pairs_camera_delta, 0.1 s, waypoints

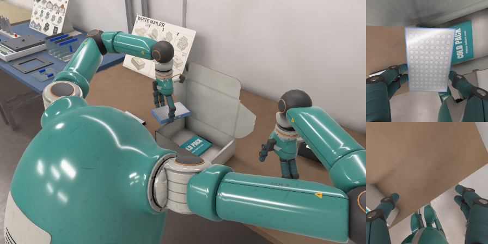R 262 147 786, -1 80 60, 28 58 -76, 113, tips 0 -66 146, 12 64 147, -12 64 147. L -66 -41 1031, -1 79 61, 47 54 -70, 78, tips 0 51 145, 12 -44 147, -12 -43 146. Base. Camera 1577, 1 -80 -60

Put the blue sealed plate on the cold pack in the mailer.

R: position x=+0 y=+0 z=+0 rotation rx=+0.2 ry=-0.1 rz=-0.1 grip=-1 thumb thumb_x=+0 thumb_y=+1 thumb_z=+0 index index_x=+0 index_y=+1 index_z=+0 middle middle_x=+0 middle_y=+0 middle_z=+0 | L: position x=+75 y=+40 z=-50 rotation rx=+0.1 ry=-12.0 rz=-9.3 grip=-16 thumb thumb_x=+0 thumb_y=-9 thumb_z=+0 index index_x=+0 index_y=+8 index_z=+0 middle middle_x=+0 middle_y=+8 middle_z=-1 | base forward=+0 left=+0 turn_left=+0.0
